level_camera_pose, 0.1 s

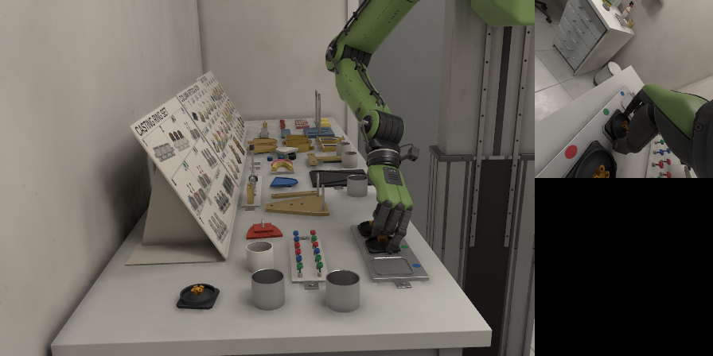R 205 382 842, -26 96 -5, 19 -1 -98, 32, tips 12 14 124, 14 78 125, 6 45 63, -10 43 56. Base. Camera 406, -1 28 96, 100 4 0
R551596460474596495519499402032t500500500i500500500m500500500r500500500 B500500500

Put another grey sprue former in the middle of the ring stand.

R551596460474597495519500402032t501498500i501501500
